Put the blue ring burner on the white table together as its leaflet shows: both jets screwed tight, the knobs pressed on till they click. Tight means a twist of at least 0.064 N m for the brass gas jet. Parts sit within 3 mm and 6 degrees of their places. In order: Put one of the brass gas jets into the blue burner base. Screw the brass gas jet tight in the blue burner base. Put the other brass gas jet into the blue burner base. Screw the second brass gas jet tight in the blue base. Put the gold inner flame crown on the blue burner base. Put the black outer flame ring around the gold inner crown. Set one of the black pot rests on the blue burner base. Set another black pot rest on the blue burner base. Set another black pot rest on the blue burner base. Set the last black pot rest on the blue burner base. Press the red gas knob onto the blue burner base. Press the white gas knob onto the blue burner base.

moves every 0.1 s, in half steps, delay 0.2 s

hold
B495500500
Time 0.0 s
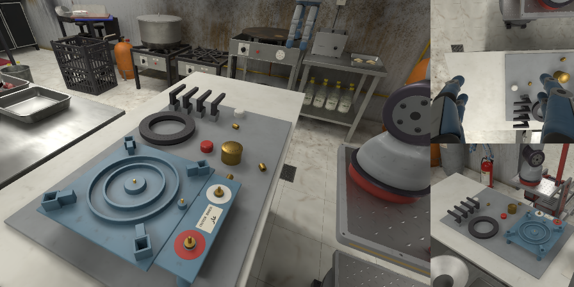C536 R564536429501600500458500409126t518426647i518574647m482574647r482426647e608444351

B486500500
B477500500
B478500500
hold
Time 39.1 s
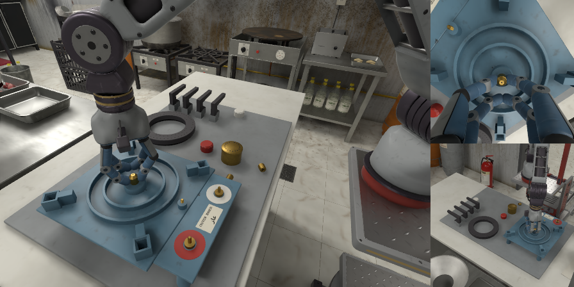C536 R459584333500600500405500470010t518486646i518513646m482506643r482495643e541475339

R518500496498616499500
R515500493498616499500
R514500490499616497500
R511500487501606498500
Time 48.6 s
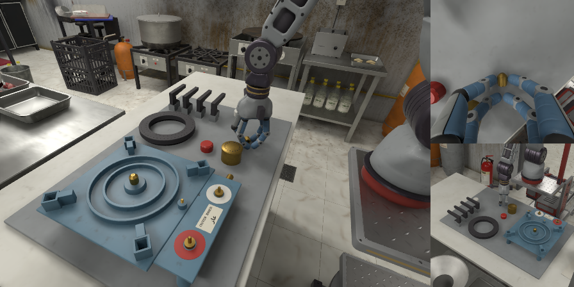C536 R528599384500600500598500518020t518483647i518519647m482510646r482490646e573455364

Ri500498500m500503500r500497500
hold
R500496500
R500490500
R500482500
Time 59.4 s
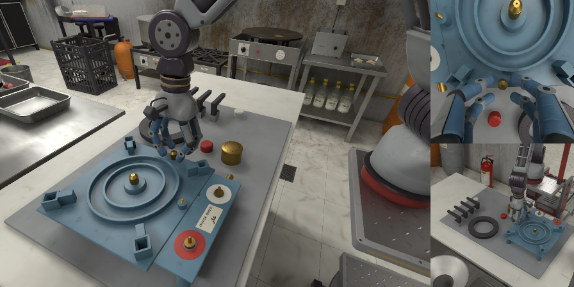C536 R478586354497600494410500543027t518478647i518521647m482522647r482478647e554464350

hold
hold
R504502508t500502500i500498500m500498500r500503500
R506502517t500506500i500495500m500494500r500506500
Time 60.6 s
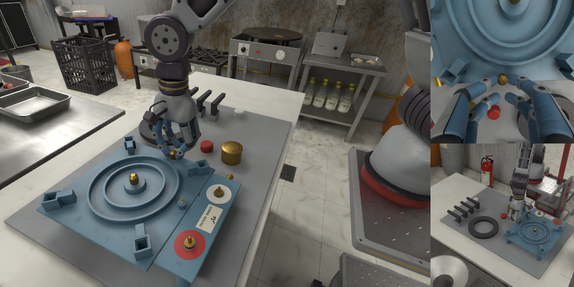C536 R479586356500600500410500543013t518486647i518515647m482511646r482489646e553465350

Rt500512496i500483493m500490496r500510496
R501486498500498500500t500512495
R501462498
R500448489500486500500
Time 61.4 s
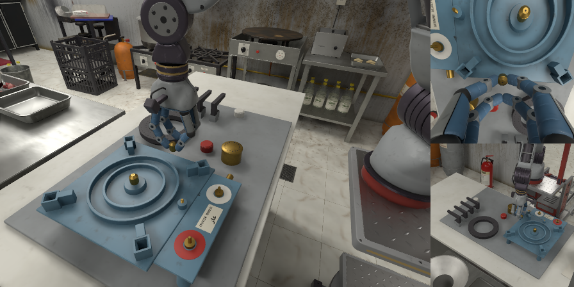C536 R480578353500600500404500529011t518488646i518515646m482506644r482494644e557462349

R502496432500416500500
R503496430500416500500
R503496430500416500500
R503494429500416500500
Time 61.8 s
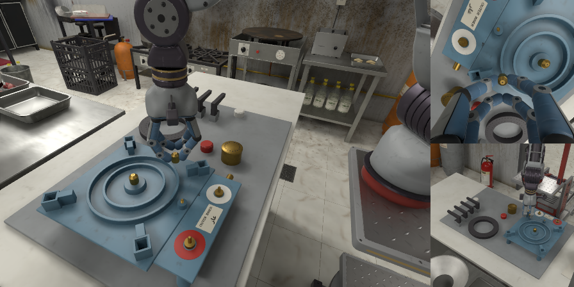C536 R480576340500600500404500474011t518488646i518515646m482506644r482494644e559461344

R504494427500416500500
R506498432498424499500
R506502445498438499500
R504514461498458499500
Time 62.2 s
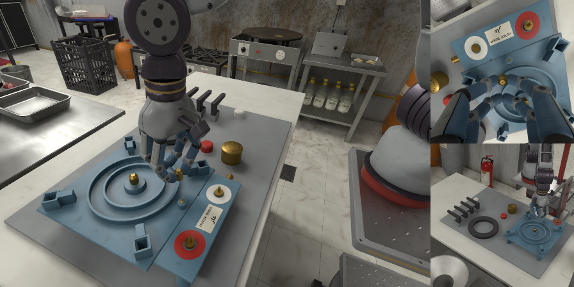C536 R481575326500600500435500424011t518488646i518515646m482506644r482494644e559461337

R502528477499476502500
R501530492
R501516498500498500500
R500504500
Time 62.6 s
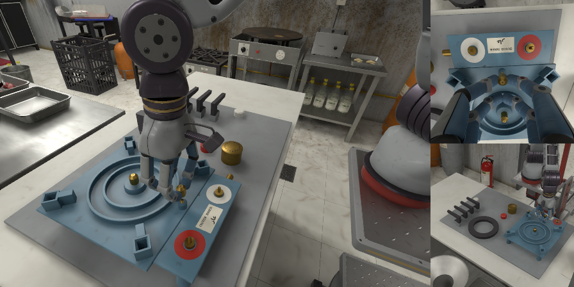C536 R482579319500600500457500410011t518488646i518515646m482506644r482494644e558462334

hold
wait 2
R500502500
R501506503
R501508503500498500500
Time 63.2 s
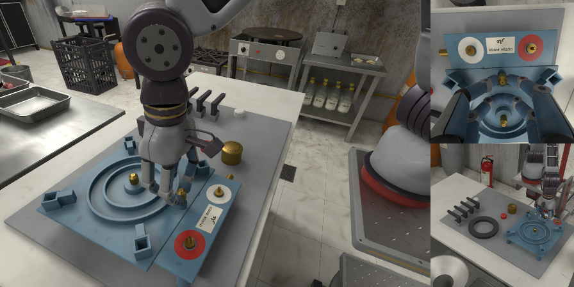C536 R482580319500600500457500410011t518488646i518515646m482506644r482494644e557462333

R502510501
R500510500
R500508500
R500506500
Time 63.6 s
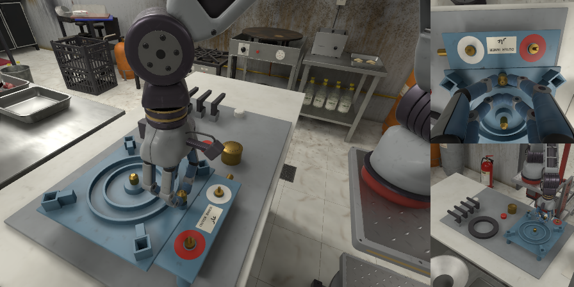C536 R482582319500600500458500409011t518488646i518515646m482506644r482494644e557463333

R500506500
hold
R500500500
hold
hold
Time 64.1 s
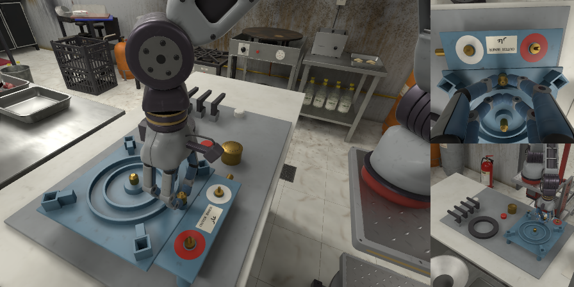C536 R482583319500600500458500409011t518488646i518515646m482506644r482494644e556463333

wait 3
R507500505502548501500
R511500511502596501500
R515500512500620500500
R516502508498622499500
R518500504500622500500
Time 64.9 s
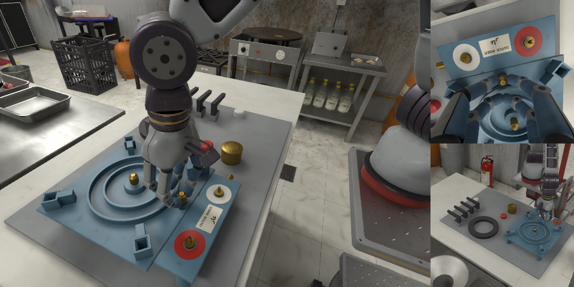C536 R483583320500600501432500427011t518488646i518515646m482506644r482494644e557463334

R519500501500622500500
R518500496500622500500
R517500494498622499500
R515502489498622499500
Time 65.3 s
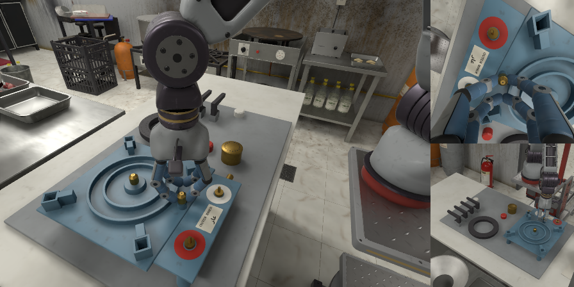C536 R487583321500600501400500503011t518488646i518515646m482506644r482494644e559461334

R514502486500620500500
R510500485500620500500
R506500483500622500500
R503502482498622499500
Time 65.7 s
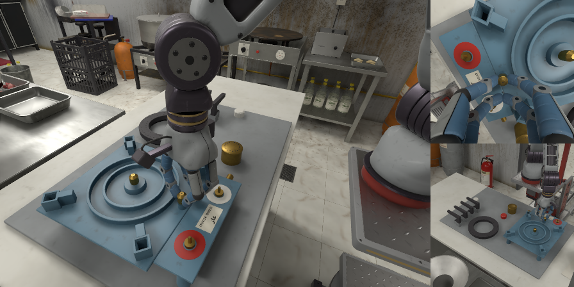C536 R490583319500600500436500577011t518488646i518515646m482506644r482494644e561460334

R498502482498622499500
R494502483500622500500
R491502484500622500500
R488500487498622499500
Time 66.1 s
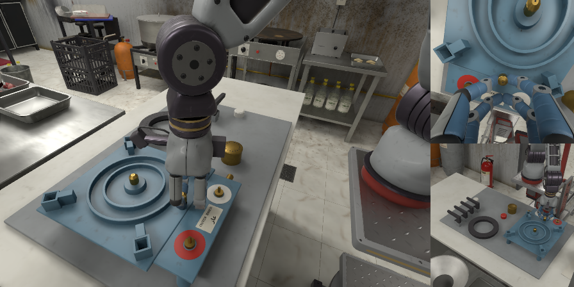C536 R490583316500600500516500599011t518488646i518515646m482506644r482494644e562460332

R486500491498614499500
R491502495500574500500
R496502499500530500500
R500500500500506500500
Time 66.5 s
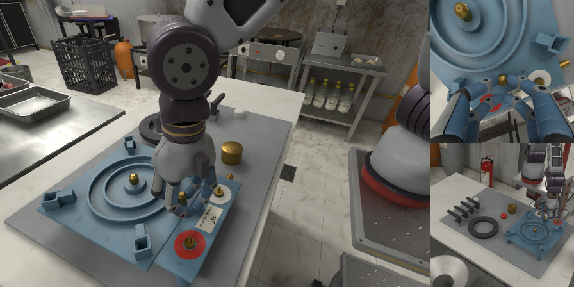C536 R488583313500600500584500554011t518488646i518515646m482506644r482494644e560461331

hold
hold
R509500505500454500500t500506498i500491497m500495498r500505498
R514500509500408500500t500501500i500499500m500499500r500501500
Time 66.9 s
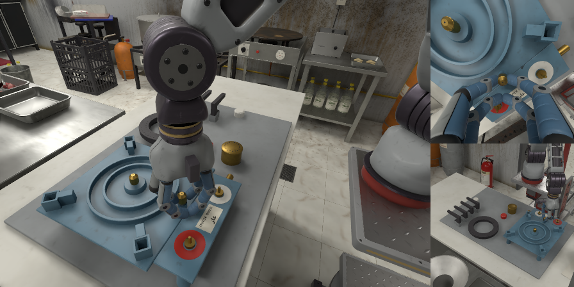C536 R488583313499600501591500542011t518488646i518515646m482506644r482494644e560461330

R516500515500384500500t500499500i500501500m500501500r500499500
R511500515500380500500
R508500518500380500500t500500499i500501499m500501499r500499499
R504500518502380501500t500500499i500502500m500501500r500499500
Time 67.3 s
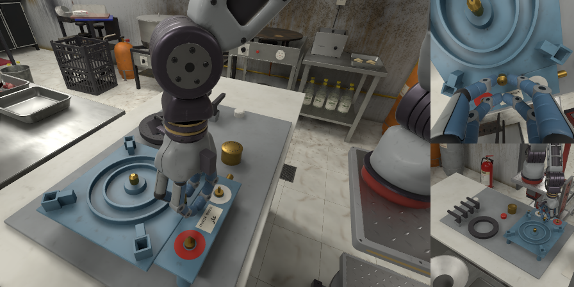C536 R490583314499600500559500581013t518486647i518515647m482507645r482493645e561460331

R499500519502382501500t500497499i500504500m500503500r500497500
R496500518502382501500i500503500m500503500r500497500
R490500515500380500500i500501500
R488500515500380500500m500505501r500494501
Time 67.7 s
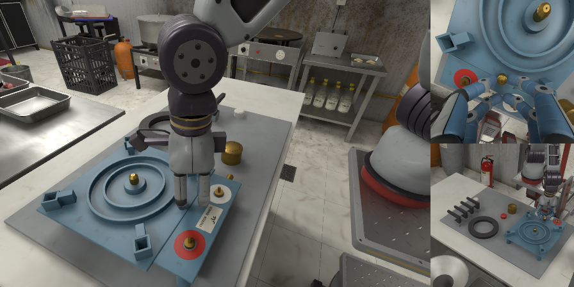C536 R491583318499600500479499598017t518484646i518517646m482508644r482492644e562460333

R485500511500382500500t500500501m500506502r500493502
R484500509502382501500m500506502
R483500504502380501500r500496501
R482500502502380501500
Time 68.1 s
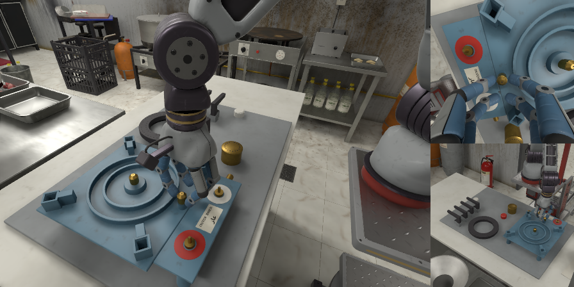C536 R488583321500600500414500550020t518482646i518518646m482513645r482487645e561460334

R482500497500380500500m500502501
R483500494500380500500
R485500490500382500500
R486498486502382501500
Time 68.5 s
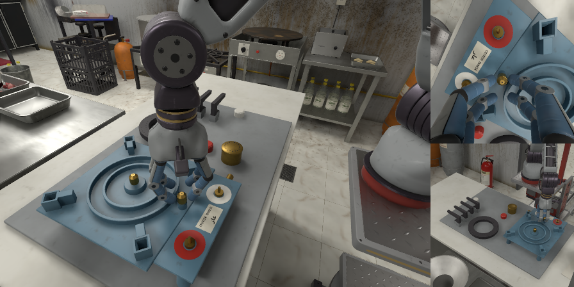C536 R485583321500600500405500469020t518482647i518518646m482517646r482483646e558462334

R489500483502380501500
R494500483500380500500
R497502484500382500500
R500500483500382500500
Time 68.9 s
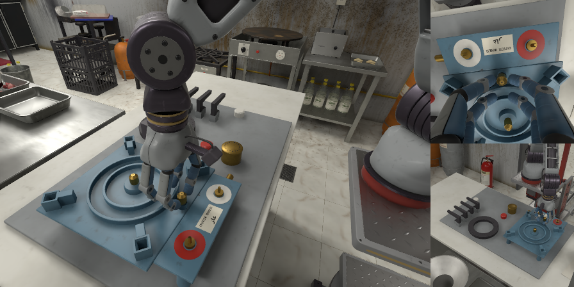C536 R482583319500600500459500409020t518482647i518518646m482518647r482483646e557463333

R504500482502380501500
R508500484502380501500
R512500485500382500500
R513500488500382500500t500502500i500499501m500498500r500501501
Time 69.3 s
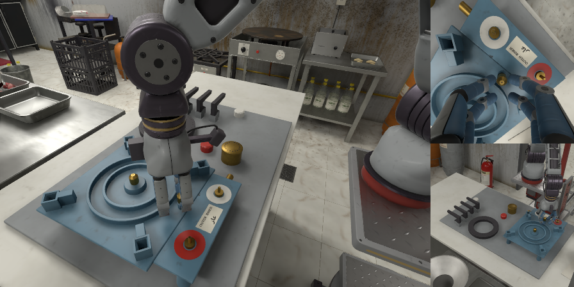C536 R482583315500600500540500408020t518482647i518518646m482518647r482483646e556464331

R516500491500380500500t500505500i500496501m500494500r500504501
R517500496500388500500t500505500i500495500r500504500
R511500498500428500500t500503500i500494500m500495500r500506500
R505500498500470500500t500503498i500496498m500497498r500504498
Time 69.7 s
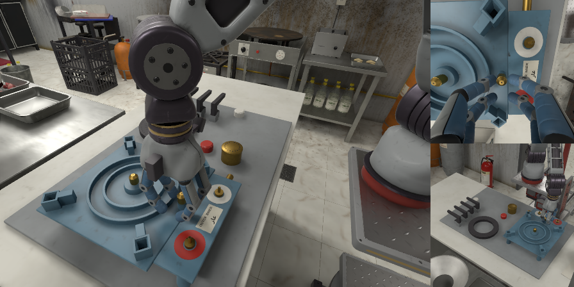C536 R485583313500600500595500468017t518484647i518517647m482516647r482483647e558463330

Rt500508496i500491496m500492496r500509496
R500500500t500512494i500485492m500487493r500513493
Rt500512495i500485493m500488494r500512494
Rt500512495i500485493m500491496r500509496
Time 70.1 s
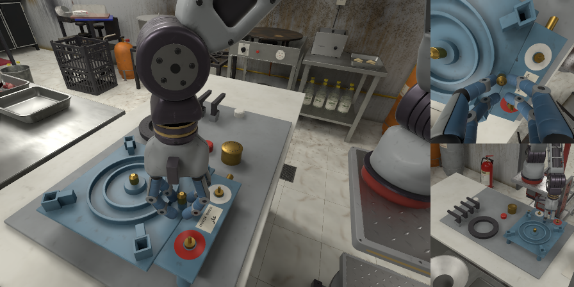C536 R486583312500600500600500500012t519485647i518514647m482510645r482490645e559462330

Ri500485494
R496498499500526500500
R489498500500570500500
R485500505500604500500
R484500509500618500500
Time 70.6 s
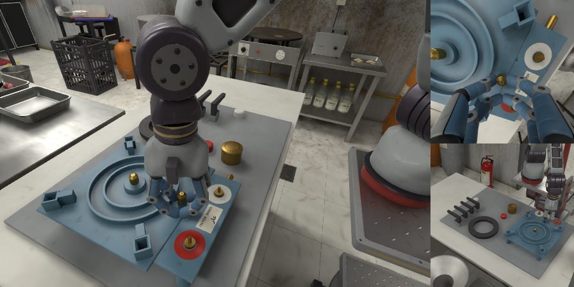C536 R486583312500600500600500495011t519486646i518513646m482506643r482494643e558462330

R485498511500620500500
R488500515500620500500
R492500516500618500500
R496500518500618500500
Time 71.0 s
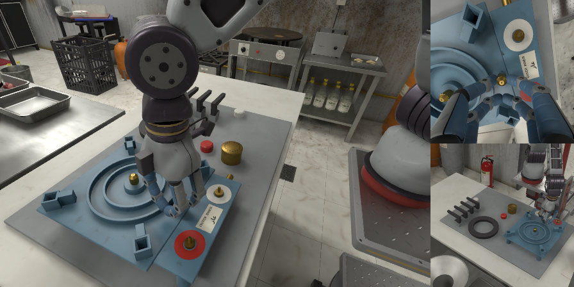C536 R483583314500600500568500426011t519486646i518513646m482506643r482494643e557463331

R499498519500620500500
R504498518498620499500
R506500517498618499500
R510500514500618500500
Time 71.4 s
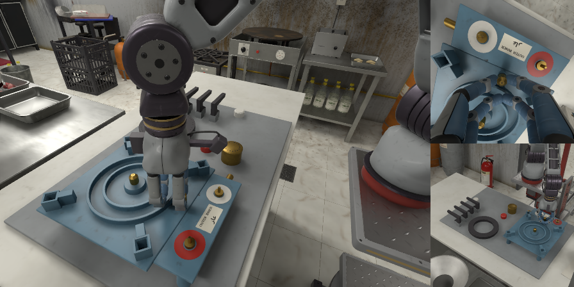C536 R482583317500600501491501400011t519486646i518513646m482506643r482494643e556464332

R512500513500620500500
R515498510500620500500
R517500506498620499500
R518500503500618500500
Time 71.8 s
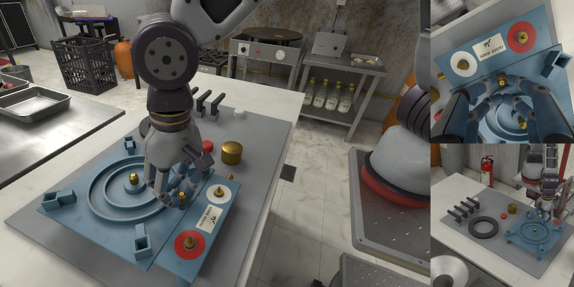C536 R483583320500600500420500440011t519487646i518513646m482506643r482494643e557462334

R519500501500618500500
R518500496498618499500
R516500491498620499500
R515500489498620499500
